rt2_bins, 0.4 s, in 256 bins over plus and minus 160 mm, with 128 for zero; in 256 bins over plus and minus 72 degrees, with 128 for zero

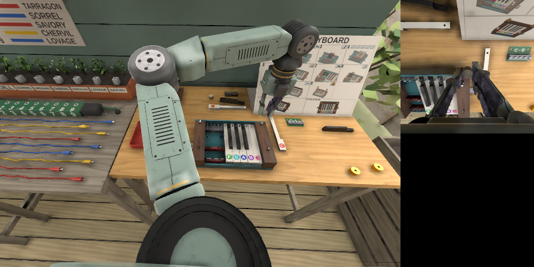R 676 -222 86, 1 0 -100, -1 -100 0, 20. Base. Camera 231 3 496, 62 3 -78, 4 -100 0

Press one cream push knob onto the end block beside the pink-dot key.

0 52 135 137 128 128 128 255 128 128 128
